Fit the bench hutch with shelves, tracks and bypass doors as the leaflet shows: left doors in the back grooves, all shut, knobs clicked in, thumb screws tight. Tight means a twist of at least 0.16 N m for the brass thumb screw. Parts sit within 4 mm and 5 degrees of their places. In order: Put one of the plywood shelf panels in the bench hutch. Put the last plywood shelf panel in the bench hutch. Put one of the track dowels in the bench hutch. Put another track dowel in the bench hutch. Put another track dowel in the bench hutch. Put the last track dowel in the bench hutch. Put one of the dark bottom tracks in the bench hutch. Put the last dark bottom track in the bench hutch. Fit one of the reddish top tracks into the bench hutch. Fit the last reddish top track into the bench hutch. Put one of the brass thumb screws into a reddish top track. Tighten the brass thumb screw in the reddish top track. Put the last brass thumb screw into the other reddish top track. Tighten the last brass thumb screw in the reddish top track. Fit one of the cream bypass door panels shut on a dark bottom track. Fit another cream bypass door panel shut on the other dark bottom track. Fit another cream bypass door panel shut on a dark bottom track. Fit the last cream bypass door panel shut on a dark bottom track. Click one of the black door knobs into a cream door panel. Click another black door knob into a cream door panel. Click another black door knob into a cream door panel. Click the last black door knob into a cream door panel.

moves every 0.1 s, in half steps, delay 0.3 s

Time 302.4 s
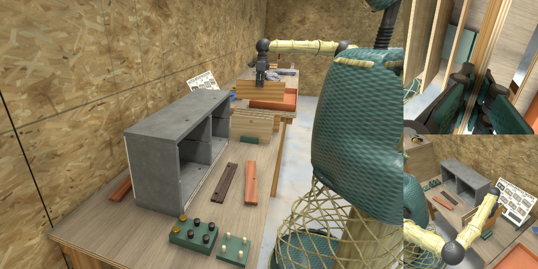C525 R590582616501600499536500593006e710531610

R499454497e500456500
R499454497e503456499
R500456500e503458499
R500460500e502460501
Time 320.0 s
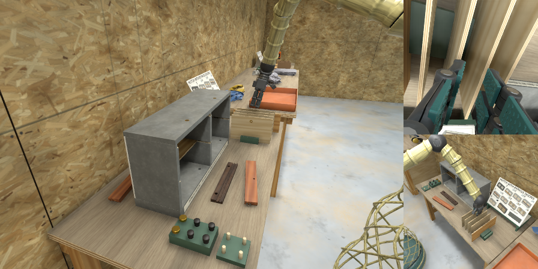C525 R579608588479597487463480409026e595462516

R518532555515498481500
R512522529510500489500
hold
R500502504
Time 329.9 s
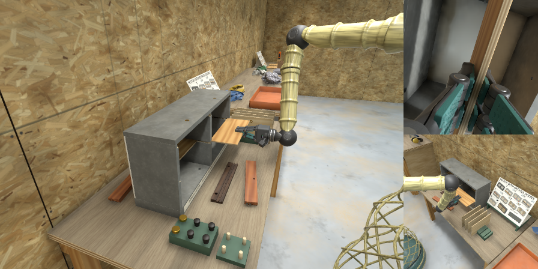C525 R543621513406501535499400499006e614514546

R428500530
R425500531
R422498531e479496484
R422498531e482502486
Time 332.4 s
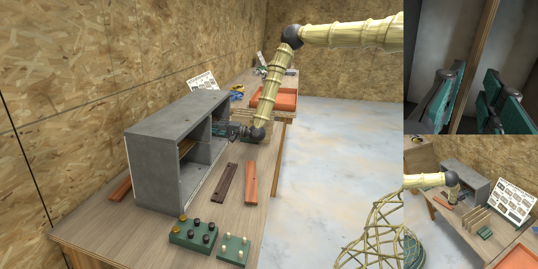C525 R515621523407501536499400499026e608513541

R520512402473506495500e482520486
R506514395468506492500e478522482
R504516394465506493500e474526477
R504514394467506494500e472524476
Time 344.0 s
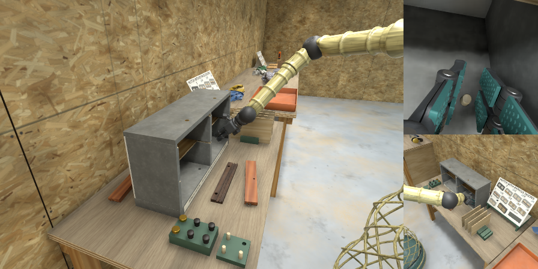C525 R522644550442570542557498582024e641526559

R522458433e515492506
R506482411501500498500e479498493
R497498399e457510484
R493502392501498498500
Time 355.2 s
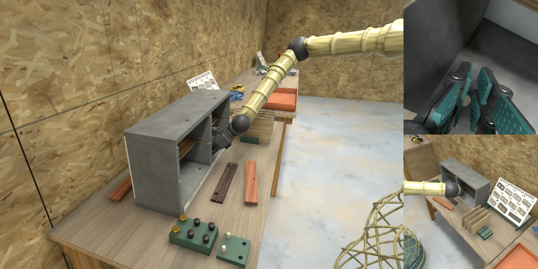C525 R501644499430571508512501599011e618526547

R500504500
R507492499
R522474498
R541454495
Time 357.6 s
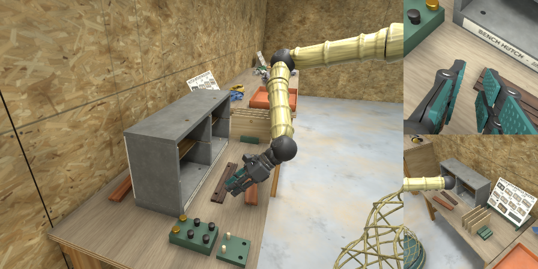C525 R525637415429571503505500600025e588539517

R495510393e456528411
R496510405501498498500e465526420
R497506424e475520437
R497504453500498500500
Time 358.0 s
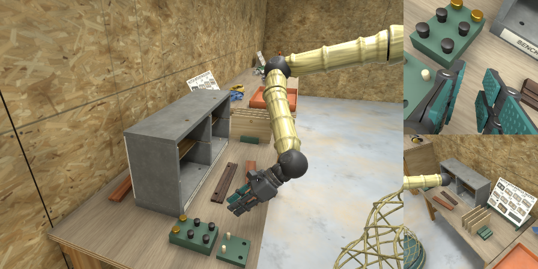C525 R524639392430571502503500600025e577545498

R500502479
hold
hold
hold
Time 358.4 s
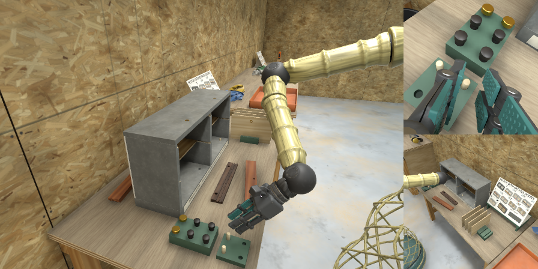C525 R524640380430571502502499600025e574548488

hold
R490510502
R481520501
R476526503
R474526502
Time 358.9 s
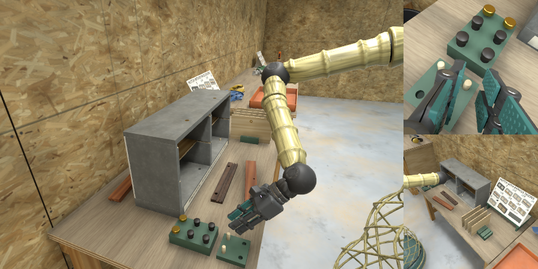C525 R524640380430571502502499600025e574548488

R475524500
R478520499e503516495
R487512500e504512500
R496504500e501504498
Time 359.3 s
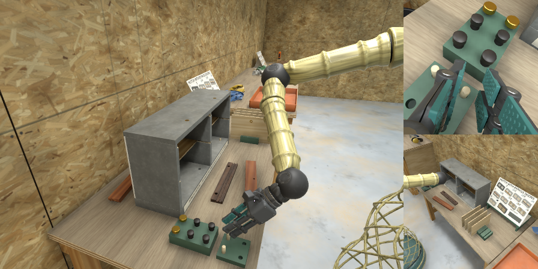C525 R518645381430571502502499600025e573550486

R501498498499500502500
R501500498499500502475
R500500500
hold
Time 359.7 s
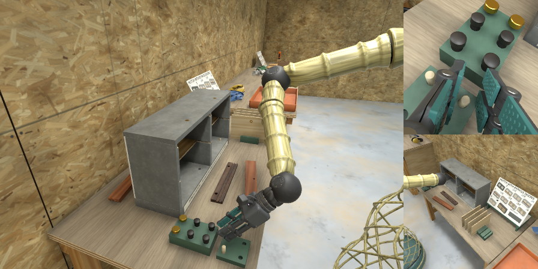C525 R516648381430571502502499600025e574552486

hold
hold
hold
R500476500
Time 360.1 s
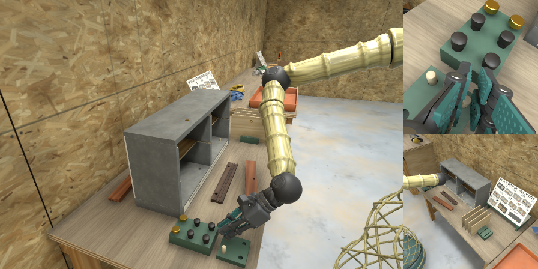C525 R516648381429571501502500600011e574552486

R501456507501502498500
R496454541499508497500e506468540
R496468577497512496500e522478561
R490478601497516496500e529474574
R485484605497518496500e530476568
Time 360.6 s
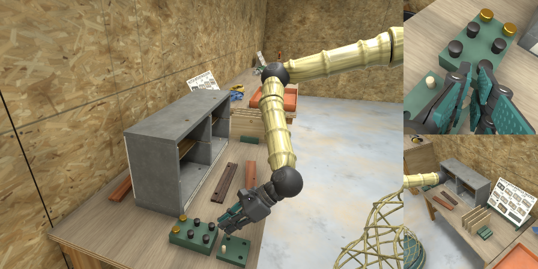C525 R516641384430572503504500600011e574547490

R479490604499518497500e532480564
R475490602500518500500e532482560
R473490603502518501500e530482554
R470490604502518501500e530484550
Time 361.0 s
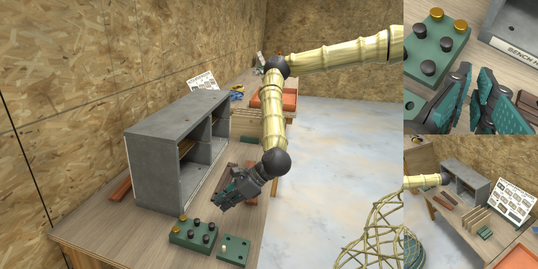C525 R512637406433573510516502599011e580542505

R469488606502520501500e529484544
R470486604502522501500e528482542
R474484601502524501500e527484539
R473484603502524501500e526484536
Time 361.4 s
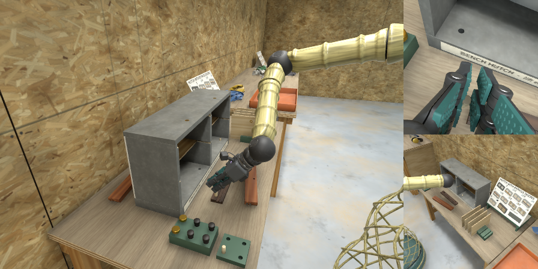C525 R506635429434573520530501595011e587538516

R471490602502522501500e523488530
R470498600502520501500e519492524
R470510600503520499500e520498522
R471518593502516501500e515504515
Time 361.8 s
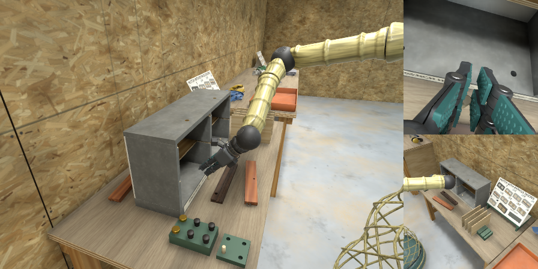C525 R500632451438572531545501589011e593535524

R473520576502512501500e512506511
R480516555502508501500e510508507
R490508528
hold
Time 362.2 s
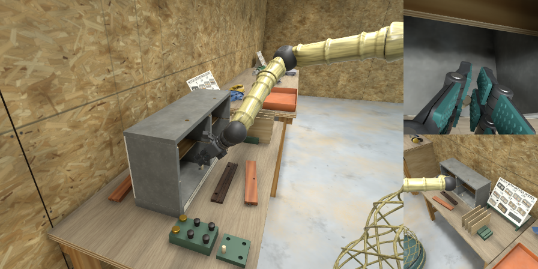C525 R493636471443572539556500583011e596535528

hold
hold
hold
hold
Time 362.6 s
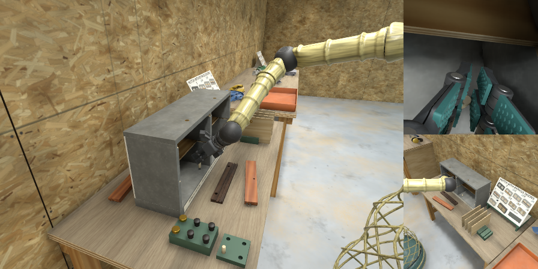C525 R492637475443571540557499582011e597536528

hold
hold
R499498497
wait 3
R500506500502500501500
R500512500504500502500
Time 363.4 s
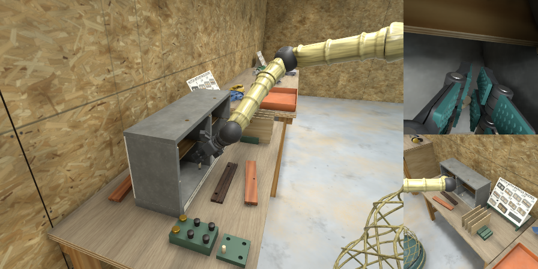C525 R492636475443571540557499582011e597536528

R500514500
R500512500
R502516501
R502520501
R500524500
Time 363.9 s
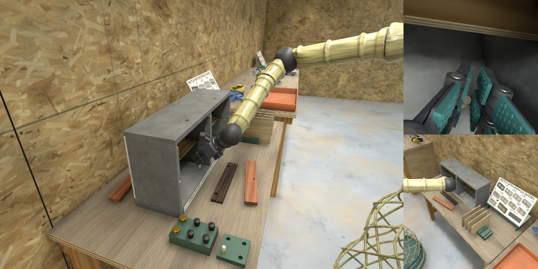C525 R492639475442570542557498582011e596537527

R500522500
R501514498
hold
hold
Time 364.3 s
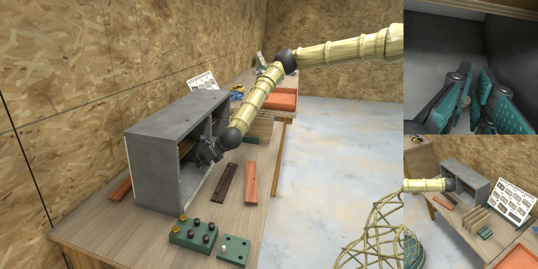C525 R492644475442570542557498582011e595540525

R501502498500500500514
hold
hold
hold
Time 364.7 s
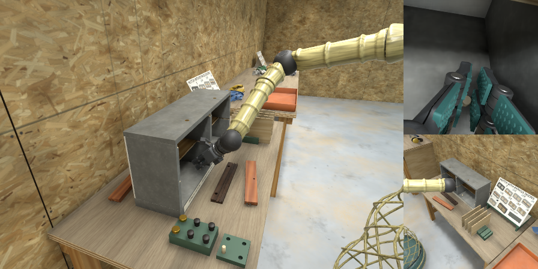C525 R492644475442570542557499582011e595540525

R506492494
R516474486e506490510
R528454472500498500500e509482516
R535446455500496500500e505478512
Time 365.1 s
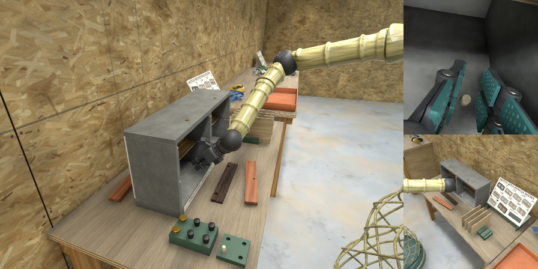C525 R492644475442570542557499582024e595539526

R533458434498492499500e496484500
R524484411499484497500e481496481
R521500396501480498500e473506470
R519504392501480498500e470510464
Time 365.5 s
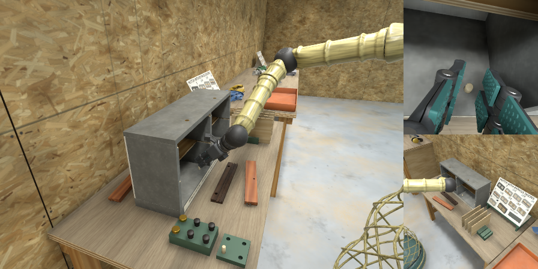C525 R498635467441570540555499583025e596536528

R519506390498480499500e468514458
R521506391498482499500e467512455
R521506391500482500500e466514453
R519504390500482500500e465514447
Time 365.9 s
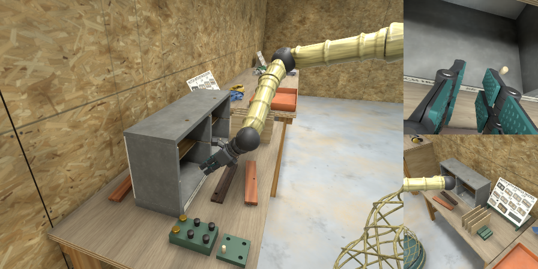C525 R503635446437571531543498590025e590538520

R519504390500482500500e465514446
R520502393500482500500e468514445
R522502394500482500500e469514443
R520502393500482500500e470514441
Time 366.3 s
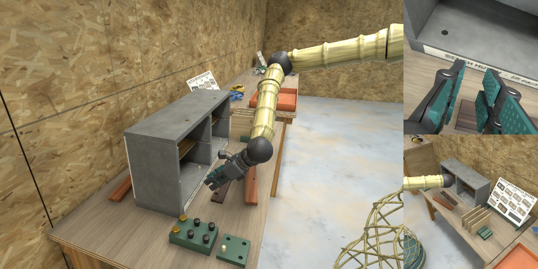C525 R507636422434571522531499595025e582541509

R523506392498482499500e471516439
R523508392498482499500e473518436
R524508395500484500500e475520432
R524508395499484502500e477520431
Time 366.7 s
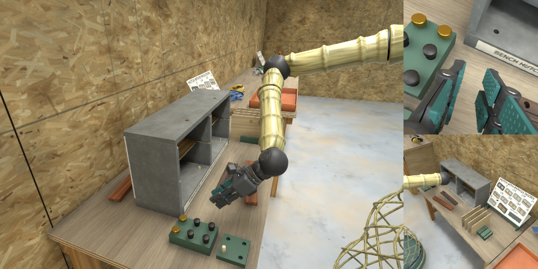C525 R512637399431571513518499598025e576544496

R521510405497486501500e481518438
R517508425498490499500e485514447
R511506454500494500500e491508466
R504502480e498504487
